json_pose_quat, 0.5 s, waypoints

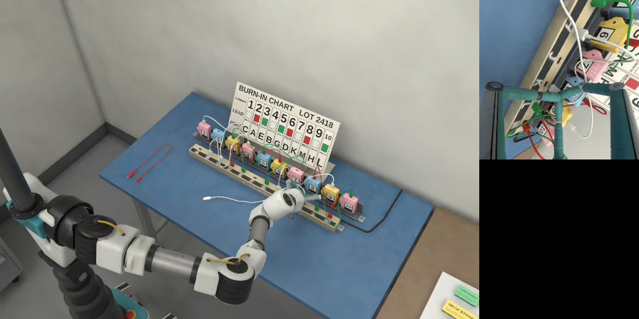R 726 -492 838, 74 2 -68, 68 0 74, 0, tips 0 -3 164, 7 3 167, -7 3 167. Base. Camera -272 -955 2300, 52 40 -75, 57 -82 -4
{"arm": {"position": [0.726, -0.492, 0.838], "rotation": [0.277, 0.645, 0.649, 0.293], "gripper": 0.000, "thumb": [0.000, -0.003, 0.164], "index": [0.007, 0.003, 0.167], "middle": [-0.007, 0.003, 0.167]}, "base": [0.000, 0.000, 0.000]}

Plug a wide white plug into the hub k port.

{"arm": {"position": [0.724, -0.492, 0.831], "rotation": [0.279, 0.640, 0.655, 0.290], "thumb": [0.000, 0.000, 0.163], "index": [-0.002, -0.001, 0.162], "middle": [0.002, -0.001, 0.162]}, "base": [0.000, 0.001, 0.000]}
